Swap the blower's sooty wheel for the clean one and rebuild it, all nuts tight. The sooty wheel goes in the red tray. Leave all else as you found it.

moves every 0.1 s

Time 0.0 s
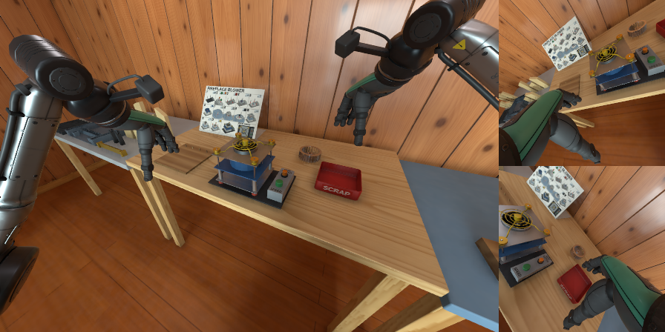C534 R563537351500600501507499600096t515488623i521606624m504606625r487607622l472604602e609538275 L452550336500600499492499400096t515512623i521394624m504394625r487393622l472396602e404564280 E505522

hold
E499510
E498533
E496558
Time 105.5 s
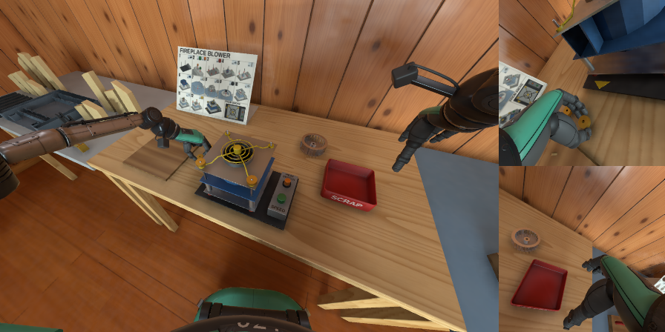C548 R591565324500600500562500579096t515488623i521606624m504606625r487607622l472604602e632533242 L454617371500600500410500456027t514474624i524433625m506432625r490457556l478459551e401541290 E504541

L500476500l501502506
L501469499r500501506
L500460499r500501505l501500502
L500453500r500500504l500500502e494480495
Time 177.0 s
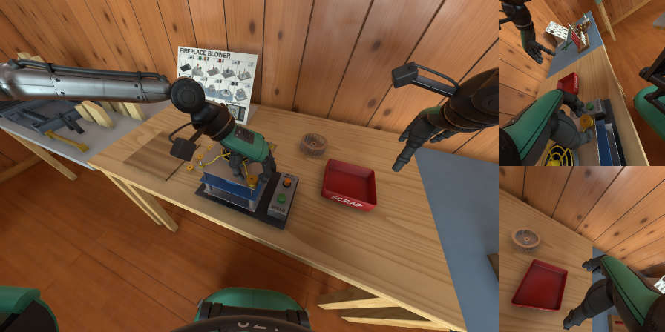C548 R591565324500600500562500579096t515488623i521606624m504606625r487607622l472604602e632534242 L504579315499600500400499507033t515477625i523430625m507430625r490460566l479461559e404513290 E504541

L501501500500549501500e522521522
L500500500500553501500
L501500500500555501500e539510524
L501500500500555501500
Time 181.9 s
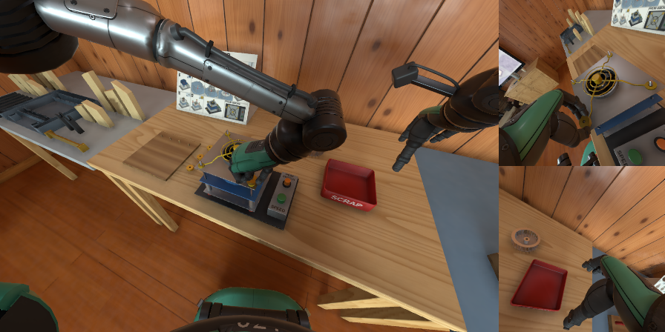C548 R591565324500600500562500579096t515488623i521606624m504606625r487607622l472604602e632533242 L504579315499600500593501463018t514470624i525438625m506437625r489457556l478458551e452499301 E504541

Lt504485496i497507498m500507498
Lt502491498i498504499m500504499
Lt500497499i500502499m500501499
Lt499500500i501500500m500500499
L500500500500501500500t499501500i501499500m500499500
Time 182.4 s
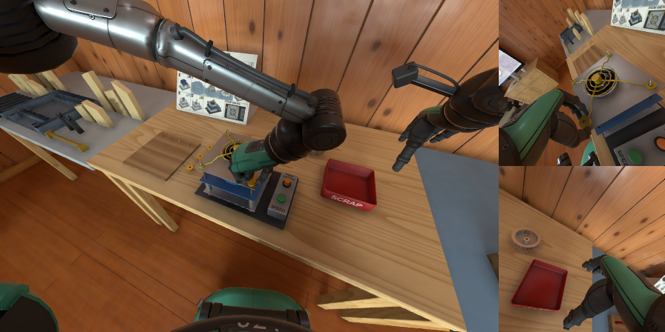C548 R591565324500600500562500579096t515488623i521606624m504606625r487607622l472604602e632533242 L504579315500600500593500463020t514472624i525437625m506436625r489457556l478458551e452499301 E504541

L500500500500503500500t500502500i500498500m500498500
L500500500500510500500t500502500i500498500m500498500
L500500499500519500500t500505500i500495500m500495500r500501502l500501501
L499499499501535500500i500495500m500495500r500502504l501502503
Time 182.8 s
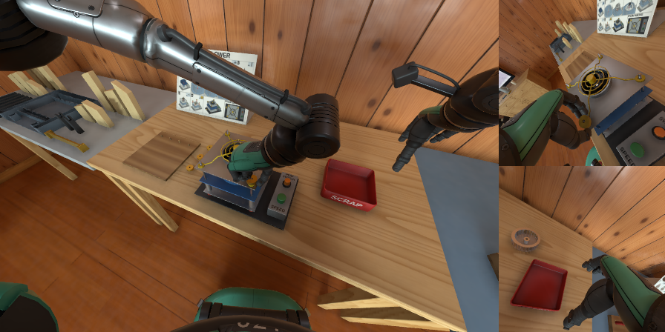C548 R591565324500600500562500579096t515488623i521606624m504606625r487607622l472604602e632533242 L504580315500600500582500443028t514475624i525433625m506432625r490458557l478459552e450498300 E504541

L499499500501548500500i499496500r501503505l501502506e471490493
L499499500500553500500t501501500i499498500r500501506l500501504
L500499500500555500500i499499500l500500502e455495489
L500499500500555500500r500499503l500500502
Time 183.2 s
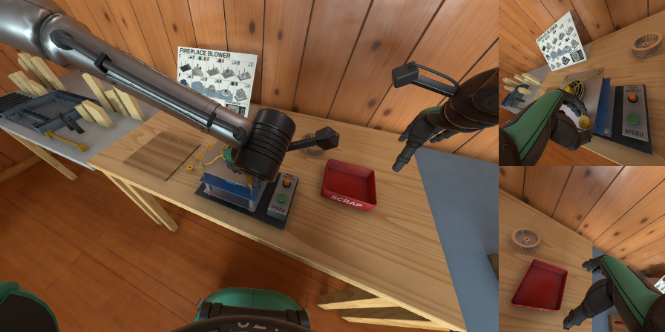C548 R591565324500600500562500579096t515488623i521606624m504606625r487607622l472604602e632533242 L505580315500600499517499401033t515477624i524430625m506429625r490459563l478460556e434495297 E504541

L499499500501555500500r500500502e445507484
L498500499501555500500r500500502
L499499500501553500500l501500501
L499499500500547500500e466509482
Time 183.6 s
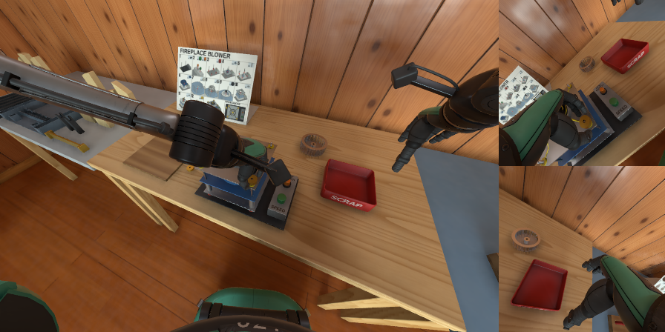C548 R591565324500600500562500579096t515488623i521606624m504606625r487607622l472604602e632533242 L505580315499600500441499419033t515477624i524430625m506429625r490459565l478460558e412500290 E504541

L499500501500541500500l501500501e480501485
L500499501500537500500l500501501
L500499501500535499500
L500499502499534499500e487527504
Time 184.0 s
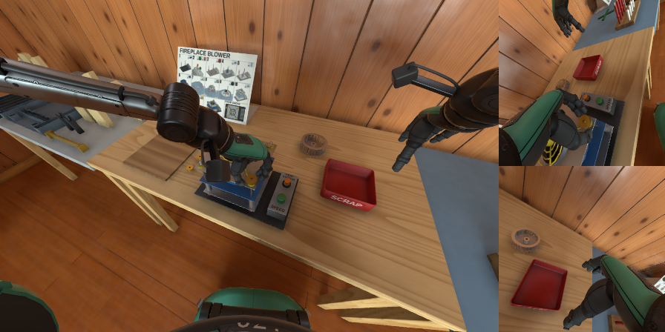C548 R591565324500600500562500579096t515488623i521606624m504606625r487607622l472604602e632533242 L504580315499600501410499456033t515477624i524430625m506429625r490459566l478461559e405502286 E504541

L500499502499534499500
L499501501499537500500
L500500501500541500500
L501500500500545500500
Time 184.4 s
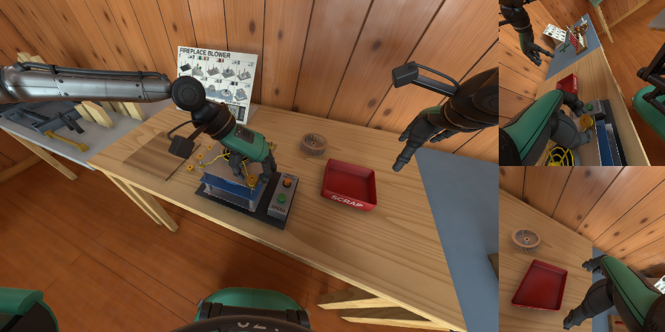C548 R591565324500600500562500579096t515488623i521606624m504606625r487607622l472604602e632533242 L504579315500600500401500511033t515477624i524430625m506429625r490459566l478461559e404515290 E504541

L501501500500550501500e526518523
L500501500500553501500
L500500500500555501500e541509524
L500500500500555501500
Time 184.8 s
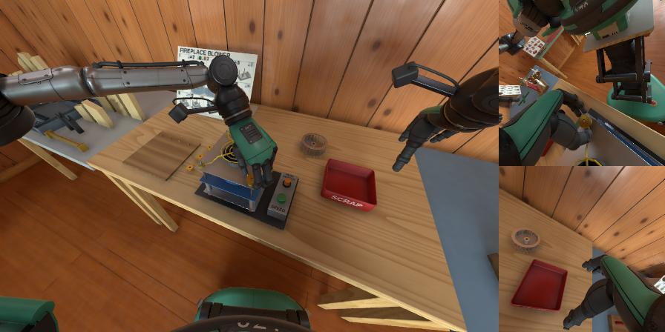C548 R591565324500600500562500579096t515488623i521606624m504606625r487607622l472604602e632533242 L504579315500600500445500583033t515477624i524430625m506429625r490459566l478461559e417522300 E504541

L501500500500555501500e547502518
L501501499500555502500
L500500499501555502500e544498510
L500500500501545502500
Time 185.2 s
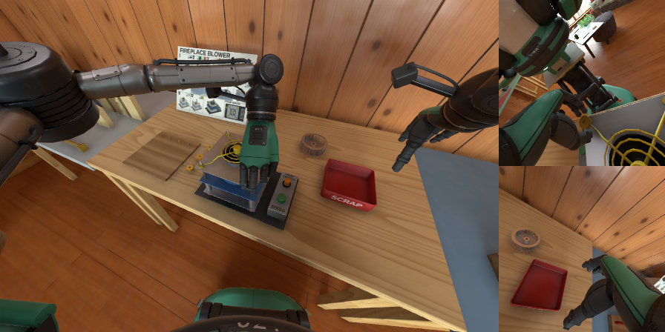C548 R591565324500600500562500579096t515488623i521606624m504606625r487607622l472604602e632533242 L504579315501600499521501598033t515477624i524430625m506429625r490459566l478461559e436523307 E504541

L500500501501523502500
L500500500501507501500
hold
hold
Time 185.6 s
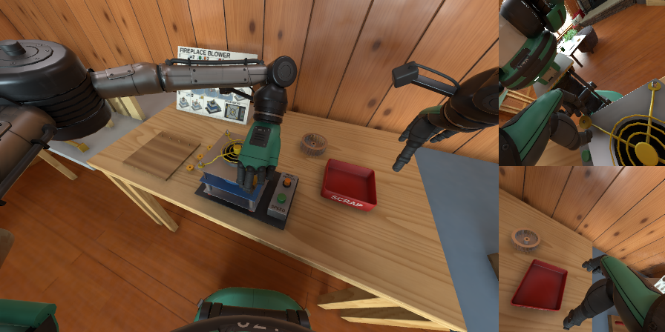C548 R591565324500600500562500579096t515488623i521606624m504606625r487607622l472604602e632533242 L505579315500600500533500594033t515477624i524430625m506429625r490459566l478461559e441523307 E504541

Lt500495500i500504500m500504500
hold
L500499500500499500500t500495500i500504500m500504500
Lt500496500i500504500m500504500
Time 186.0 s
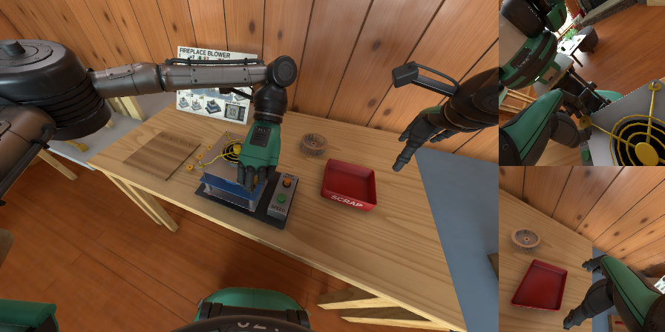C548 R591565324500600500562500579096t515488623i521606624m504606625r487607622l472604602e632533242 L504579315500600500533500595024t515472624i524434625m506433625r490459566l478461559e441523307 E504541

L499500500500498500500t500496500i500504500m500504500
L499500500500497500500t500501500i500504500m500504500
L500500500500491500500t500499500i499500500m501500500
L500500500500482500500t501492498i499502499m500502499r500500499l501500499e488499498
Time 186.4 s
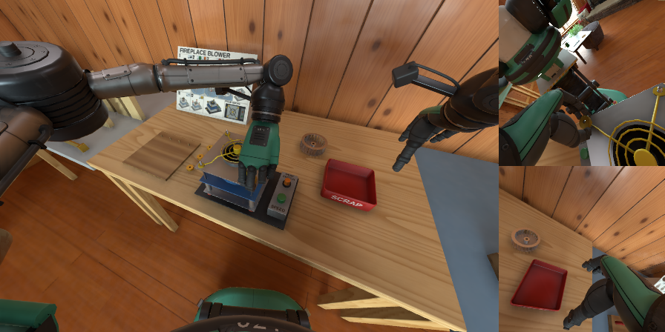C548 R591565324500600500562500579096t515488623i521606624m504606625r487607622l472604602e632533242 L504579315500600500523500597022t515473625i523435625m507435625r490459566l478461559e439523307 E504541

L500500501500467500500t502484496i499505498m500505498r500500497l501500497
L499500500500453499500t503482495i499508498m499507497e464499492
L499499500500446499500t503484495r500500497l501499497
L499499500500445499500t503484495i499509497m500507497r500500497l501499497e453496483
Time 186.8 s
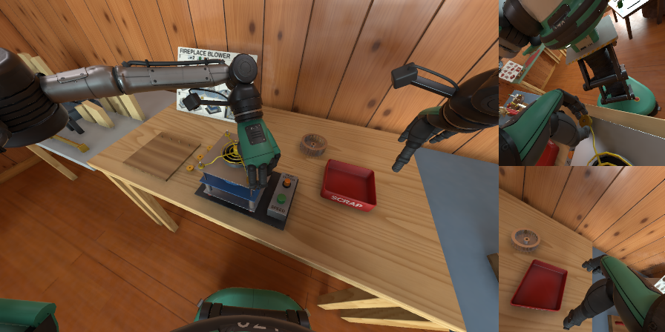C548 R591565324500600500562500579096t515488623i521606624m504606625r487607622l472604602e632533242 L505580315499600500465499594018t514469624i523435625m506436625r490459563l479461556e426523304 E504541

L499499500500445499500i499510497
L499499500500445499500r500500497l500500498e455490475
L499499500500445498500l500500498
Re500499500 L499499500501446498500m499507498r500499497l500500498e470479474
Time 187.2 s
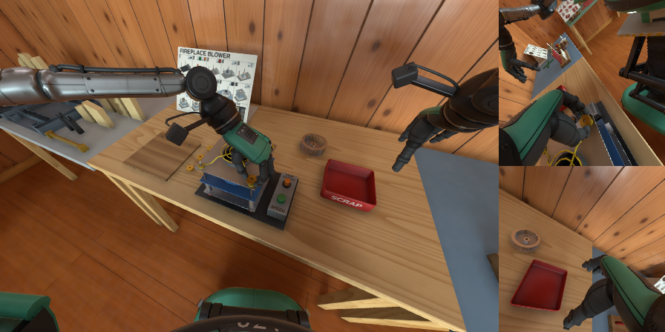C548 R591565324500600500562500579096t515488623i521606624m504606625r487607622l472604602e632533242 L504580315499600500404499529018t514469624i524436625m507437624r490460559l479460553e408519295 E504541

L499499500500452498500
L500498500500459499500e492467482
L501499500500462499500t504485495r500499498l500499499
L501499499500465499500
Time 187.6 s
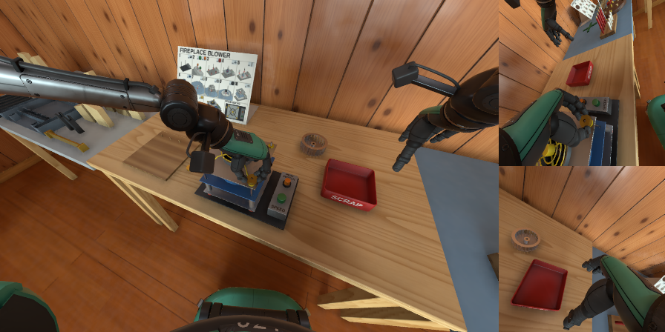C548 R591565324500600500562500579096t515488623i521606624m504606625r487607622l472604602e632533242 L504579315500600500403499474018t515469624i524436625m506438625r490458557l479460552e404506287 E504541

L500499499500466500500e506483496
L500499499500466500500
L501499499500462500500r499499499l500499500
L501499499500458500500
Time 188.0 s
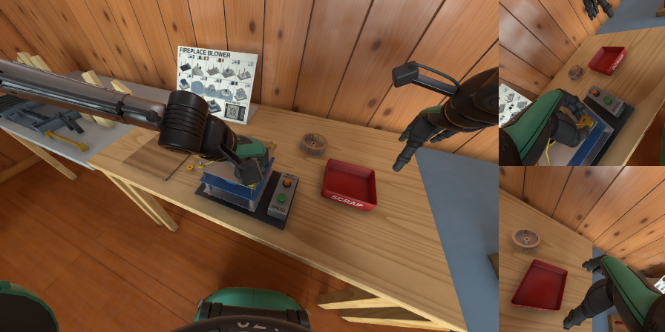C548 R591565324500600500562500579096t515488623i521606624m504606625r487607622l472604602e632533242 L504579315500600499435499424018t515469624i524436625m506438625r490457556l478459551e408500286 E504541

L501499500500453500500e534487516
L502499500500448500500
L502499500500446500500e555486518
L502500500500445500500
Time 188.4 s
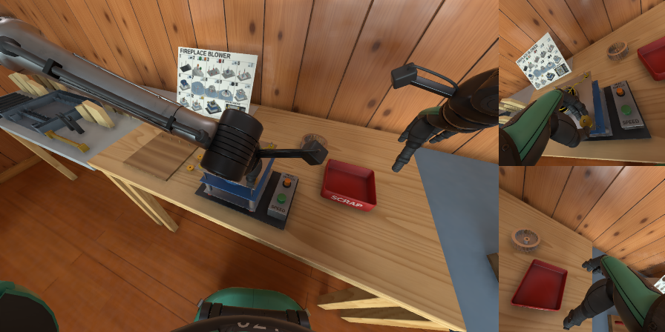C548 R591565324500600500562500579096t515488623i521606624m504606625r487607622l472604602e632533242 L504580315501600499496499400018t514470624i524436625m506438625r489457556l478458551e425495294 E504541

L501500500500445501500e555498514
L501499500500445501500
L501500500499444500500e544507509
L501500501499444500500
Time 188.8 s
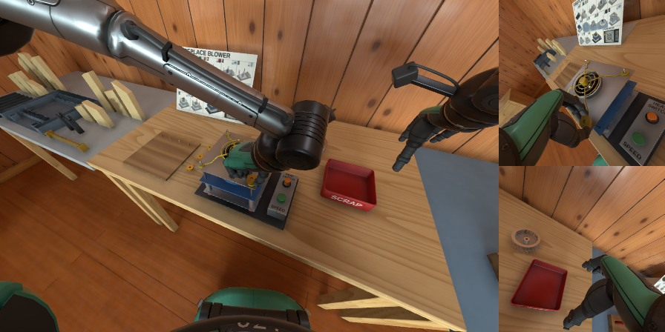C548 R591565324500600500562500579096t515488623i521606624m504606625r487607622l472604602e632533242 L504579315501600501577500437018t514470624i524437625m506438624r489457556l478458551e445495299 E504541

L501500500499455501500
L501500500499477501500t506483495m500504498
L500500500499493500500
hold
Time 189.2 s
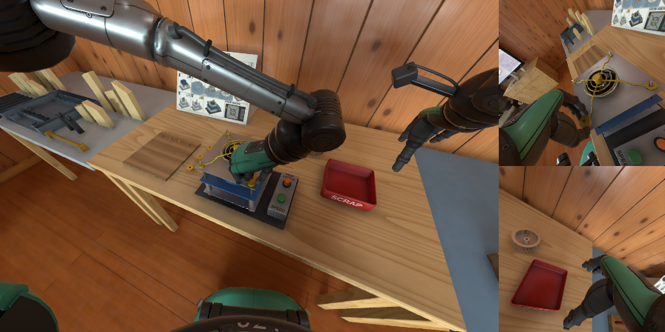C548 R591565324500600500562500579096t515488623i521606624m504606625r487607622l472604602e632533242 L504579315500600501593500463018t514470624i524437625m506438624r489457556l478458551e451498300 E504541

hold
Lt503490498i499505499m500502499
Lt500499500i500501500m500501500
L500500501499501500500t500501500i500499500m500499500
L501500501499504500500t500501500i500499500m500498500
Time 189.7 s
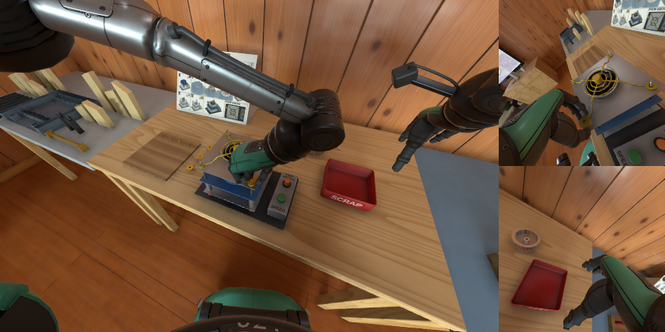C548 R591565324500600500562500579096t515488623i521606624m504606625r487607622l472604602e632533242 L504579315500600501593500462021t513472624i524436625m506437624r489457556l478458551e451498300 E504541

L501500500499510501500t501501500i500498500m500497500
L500500499500518501500t501502500i500497500m500497500
L500499499500533500500t501505500i500495500m500494500r500501502l500501501e484491495
L500499499500547500500r500502506l500500503
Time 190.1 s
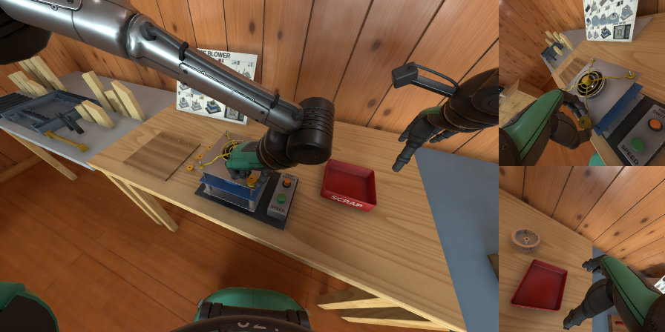C548 R591565324500600500562500579096t515488623i521606624m504606625r487607622l472604602e632533242 L505579315500600500572500431029t514476624i524432625m506432624r490458557l478459552e447496299 E504541

L499499499500553501500t501503500i500497500m501496501r500501505l500501503e463492492
L499500499500554501500r500501503l501502506
L499500500500555501500r500500502e448501488
L499499500500555500500l500500503
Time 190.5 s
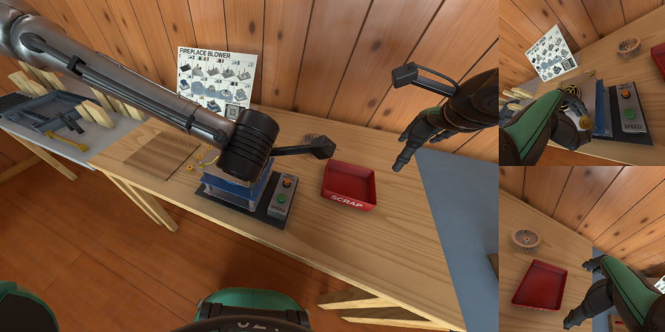C548 R591565324500600500562500579096t515488623i521606624m504606625r487607622l472604602e632533242 L505579315499600500499500400033t515477624i524430625m507429625r490459562l478461558e430495295 E504541

L499499499500555500500r500500502l501500502e444513482
L499500499500554500500r500500502e451513480
L499499500501548500500l501500501
L499499501500541500500r500500502l500500501e477505486
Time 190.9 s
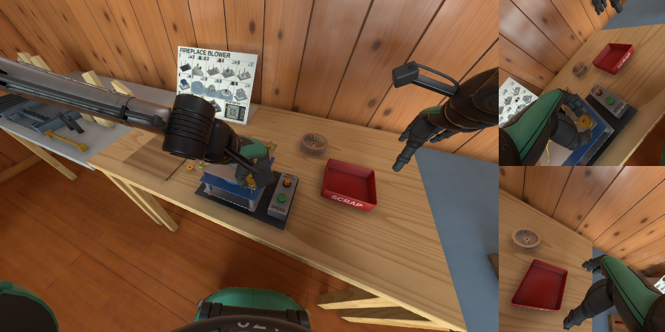C548 R591565324500600500562500579096t515488623i521606624m504606625r487607622l472604602e632533242 L505579315499600500436499423033t515477624i524430625m507429625r490459564l479461559e410499288 E504541

L499500501499537500500
L500499502500536499500
L500500502500534499500r500501501e489525504
L500500502499534499500
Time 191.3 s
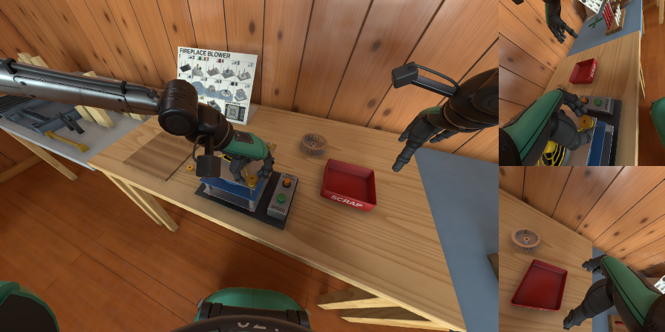C548 R591565324500600500562500579096t515488623i521606624m504606625r487607622l472604602e632533242 L504579315499600501406499467033t515477624i524430625m507429625r490459565l478461560e404504286 E504541

L499500501499537500500
L500500500500540500500
L500500500500544500500
L500501500500549501500e523520522
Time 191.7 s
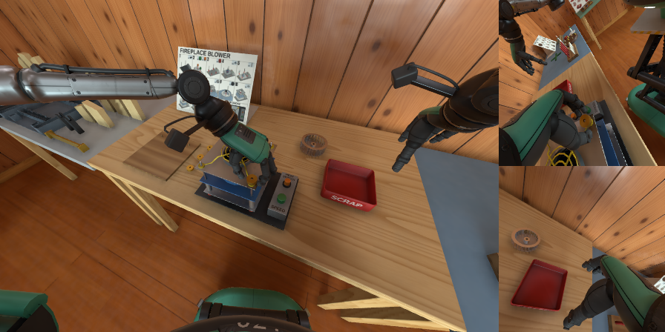C548 R591565324500600500562500579096t515488623i521606624m504606625r487607622l472604602e632533242 L504579315500600501406500534033t515477624i524430625m507429625r490460566l478461560e406517292 E504541

L501501500500553501500
L501500500500555501500e541511525
L501500500500555501500
L501500499500555502500e548502519
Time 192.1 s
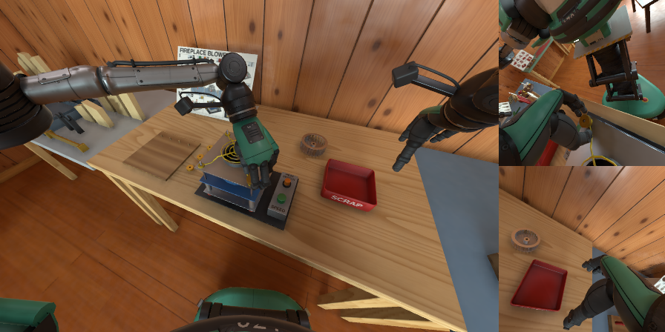C548 R591565324500600500562500579096t515488623i521606624m504606625r487607622l472604602e632533242 L504579315501600500460500592033t515477624i524430625m507429625r490460566l478461560e421523302 E504541

L500501499500555502500
L500500500501555502500e544498510
L500500500501547502500
L500499500501526502500
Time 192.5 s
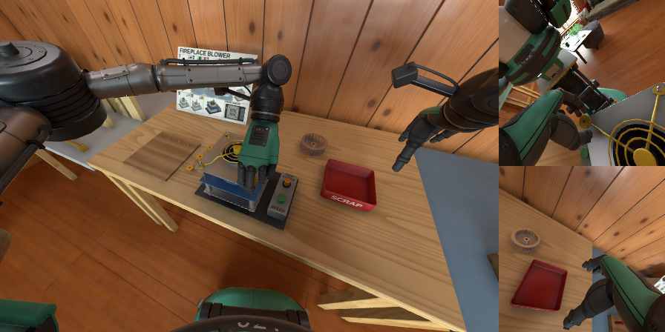C548 R591565324500600500562500579096t515488623i521606624m504606625r487607622l472604602e632533242 L504579315501600499531500595033t515477624i524430625m507429625r490460566l478461560e439523307 E504541

hold
L499500500500501501500
hold
hold
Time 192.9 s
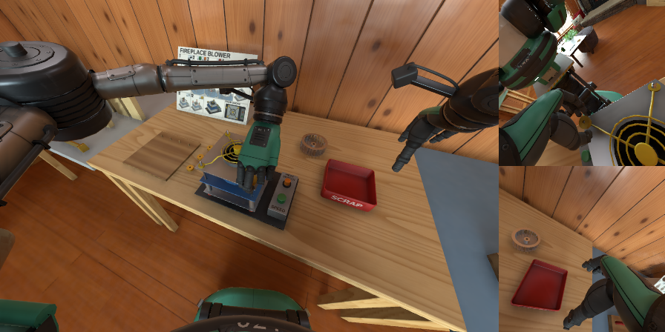C548 R591565324500600500562500579096t515488623i521606624m504606625r487607622l472604602e632533242 L504579315500600499533501594033t515477624i524430625m507429625r490460566l478461560e441523307 E504541

Lt500496500i500504500m500505500
Lt500495500i500505500
L500499500501499500500i500505500m500506500
Lt500496500i500505500m500506500
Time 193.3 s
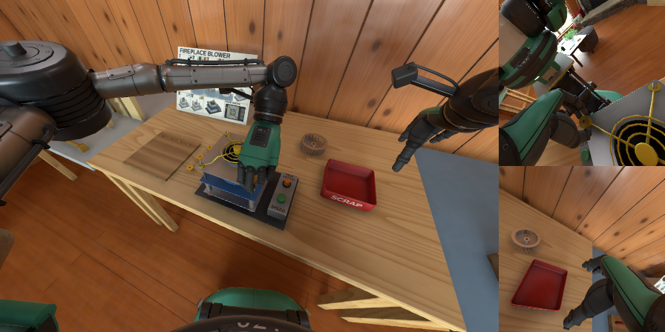C548 R591565324500600500562500579096t515488623i521606624m504606625r487607622l472604602e632533242 L504579315500600500532500595024t515473624i524435625m507435626r490460566l478461560e441523307 E504541

L500500500500499500500t500496500i500505500m500506500
L500500500500497500500t500501500i500505500m500501500
L499500500500491500500t500496499i499502499m500503498e494498499
L499500500500482500500t501489497i499504498m499505497r500499498l501500498
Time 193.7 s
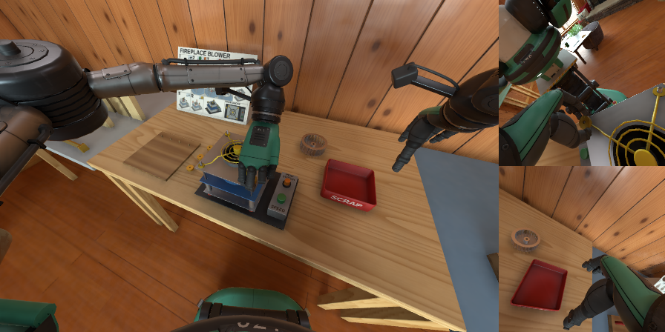C548 R591565324500600500562500579096t515488623i521606624m504606625r487607622l472604602e632533242 L504579315500600500523500597021t514473624i524437625m507437625r490460566l478461560e439523307 E504541

L500500501500467499500t502483496i499505498m499508497r500500497e476500496
L500500501500453499500t503487497i499504499m499506498l501500497
L499499500500446499500i499506499m500507498r500500497e455498487
L499499500500445499500t502487496i499508498m500508497r500500497l501500497
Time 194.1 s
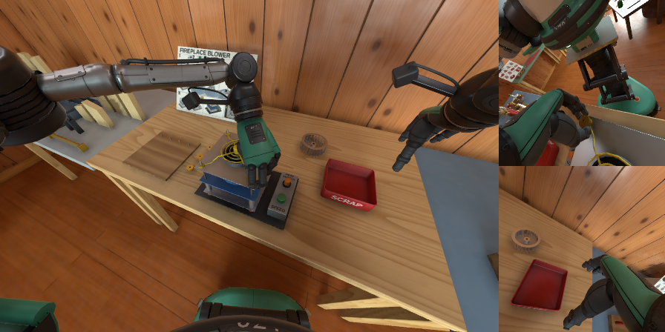C548 R591565324500600500562500579096t515488623i521606624m504606625r487607622l472604602e632533242 L504579315499600500465499594019t515471624i524436625m506437625r490460563l479461557e426522304 E504541

L499499500500445499500t502485495m500509496e454494479
L499499501500445498500t502484495i498509497r500500497l500500498
L499499501500445498500l500500498e462485474
L499499500500446498500r500499497l500500498
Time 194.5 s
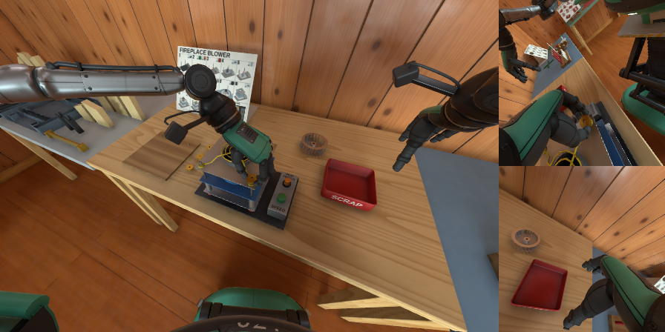C548 R591565324500600500562500579096t515488623i521606624m504606625r487607622l472604602e632533242 L504579315499600500404499528018t515470624i524436625m506437625r490460559l479461554e408518294 E504541

L499499500500453499500
L500499500501460499500r500499498l500499498e493469483
L500499500501463499500e503460485
L499499500500465499500e506468489
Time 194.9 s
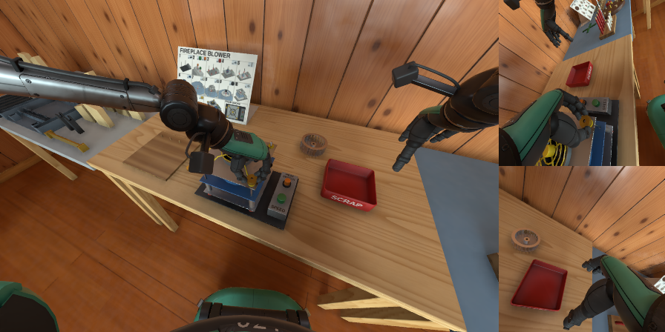C548 R591565324500600500562500579096t515488623i521606624m504606625r487607622l472604602e632533242 L504579315500600500403500475018t515470624i524437625m506438625r490459557l478460552e404505286 E504541

L499499499500467500500m500508497r500499499l500499499e505483495
L500499500500467500500
L500499500500463500500
L500499499500457500500r499498499l500499500
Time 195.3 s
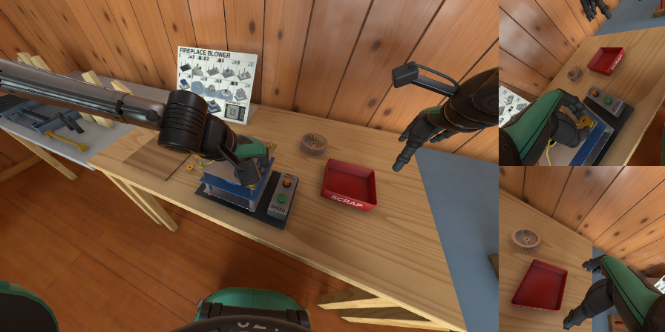C548 R591565324500600500562500579096t515488623i521606624m504606625r487607622l472604602e632533242 L504579315500600500428499431018t515470624i524436625m507437625r490458556l478459551e408500286 E504541

L501499499500453499500e532488515
L501499500500449499500
L501500500500446500500e553487519
L501500499499445500500e557489516
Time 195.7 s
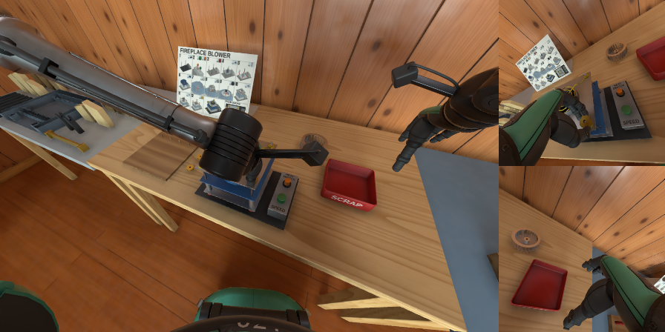C548 R591565324500600500562500579096t515488623i521606624m504606625r487607622l472604602e632533242 L504579315501600500494500400018t515471624i524437625m507438625r489457556l478458551e425495294 E504541

L501500499499445500500
L500500500499445500500e550501510
L500501500499445500500
L501500500499444500500
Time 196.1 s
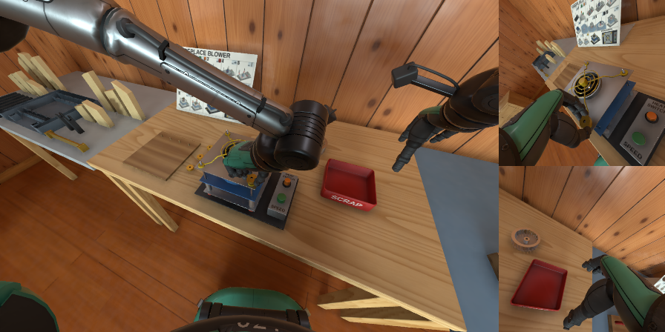C548 R591565324500600500562500579096t515488623i521606624m504606625r487607622l472604602e632533242 L504579315501600501576500435018t515471624i523437625m507438625r489457556l478458551e445495298 E504541

L501500499499453500500e527510506
L500498499499474500500
L500497500
L500496500
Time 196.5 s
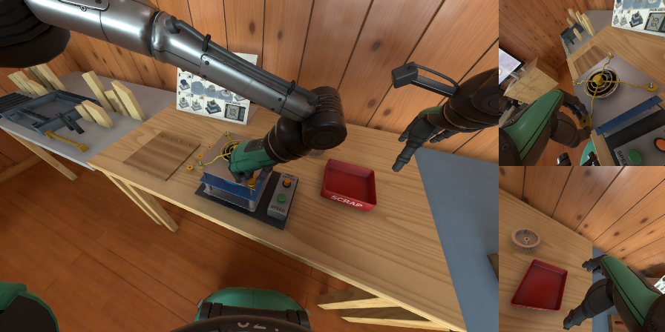C548 R591565324500600500562500579096t515488623i521606624m504606625r487607622l472604602e632533242 L504578315500600501593500463018t515471624i523437625m507438625r489457556l478458551e451497300 E504541

hold
hold
hold
L500493499500502500500t501485496m499506498
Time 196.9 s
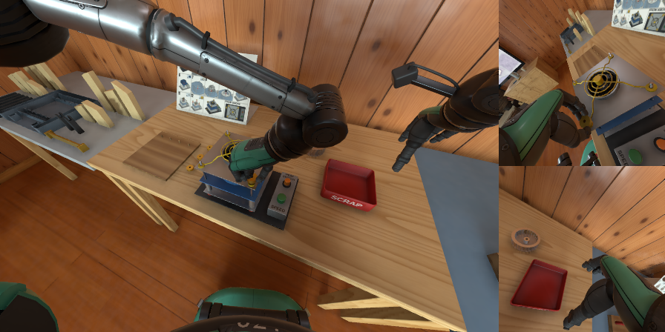C548 R591565324500600500562500579096t515488623i521606624m504606625r487607622l472604602e632533242 L504578315500600500593500463018t515471624i523437625m507438625r489457556l478458551e451497300 E504541

L499485499500504500500
L497478500500508500500t500487496i499508497m500505498
L493474503500514501500t500488497i499507498
L481476508500525501500
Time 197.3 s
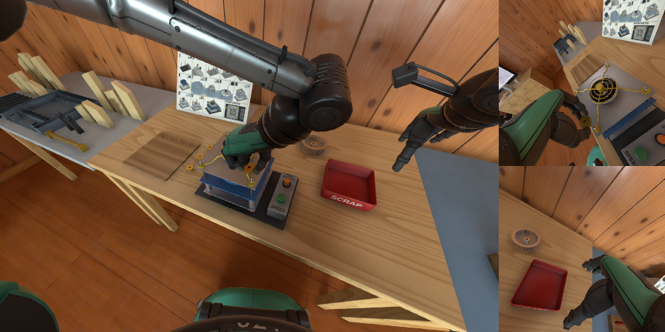C548 R591565324500600500562500579096t515488623i521606624m504606625r487607622l472604602e632533242 L503569315500600500588500452018t514471624i524437625m506438625r489457556l478458551e446493297 E504541

L468481513500535500500t501488497e442492485
L460488516500541500500e427499479
L456493518500544501500m500504499e420511472
L454497518500545501500e415525463
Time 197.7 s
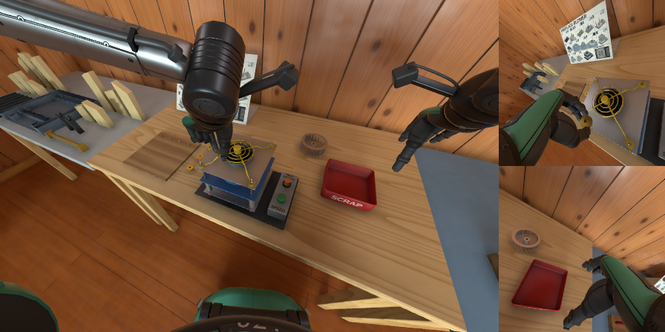C548 R591565324500600500562500579096t515488623i521606624m504606625r487607622l472604602e632533242 L485563323500600499539499408018t514471624i524437625m507439625r489457556l478458551e417493288 E504541

L455499518501544501500t502489497e419537455
L456499518501542501500e429545450
L457499517500541501500e445547450
L459500517500539501500
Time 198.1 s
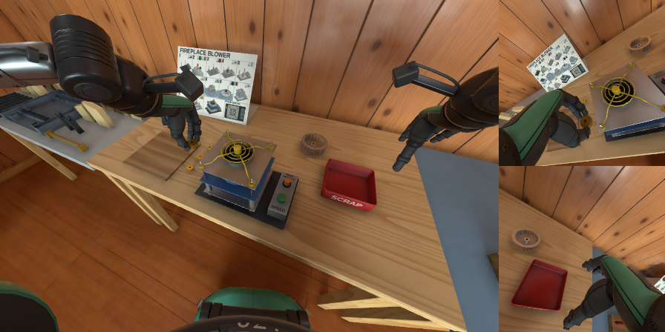C548 R591565324500600500562500579096t515488623i521606624m504606625r487607622l472604602e632533242 L467563330500600499477499403018t514471624i524437625m507439625r489457556l478458551e387511268 E504541

L461501516501538500500
L461504516501538500500
L461507517501537501500
L463513516500536501500
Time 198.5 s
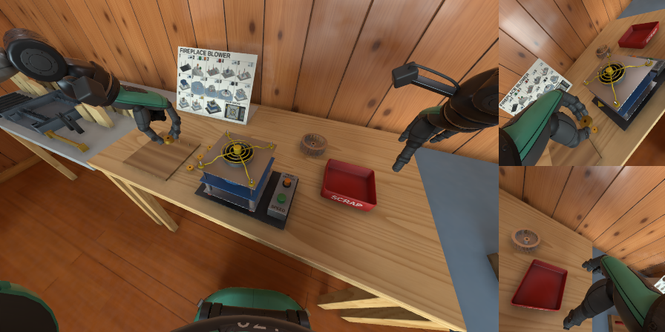C548 R591565324500600500562500579096t515488623i521606624m504606625r487607622l472604602e632533242 L450566337500600499429499430018t514471624i524437625m507439625r489457556l478458551e380523256 E504541

L467525515501532500500
L473538512501527500500t503489498
L484547507501516501500
L494551503500507501500
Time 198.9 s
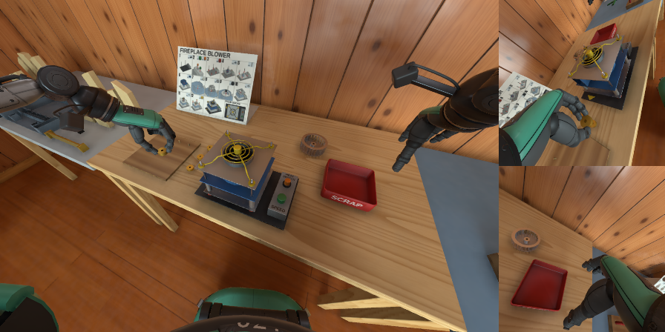C548 R591565324500600500562500579096t515488623i521606624m504606625r487607622l472604602e632533242 L441583341500600500410500456018t514471624i524437625m507439625r489457556l478458551e380526259 E504541

L499550500
L500547499
L500542500
L500538500
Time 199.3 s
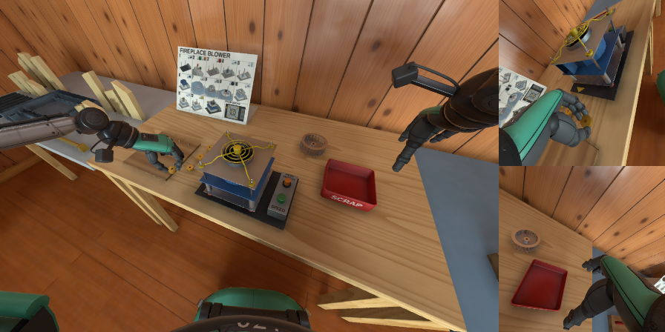C548 R591565324500600500562500579096t515488623i521606624m504606625r487607622l472604602e632533242 L440603341500600499410500457018t515471625i524437625m507439625r489457556l478458551e381529262 E504541

L500533500
L500528500
L501522500
L500518500
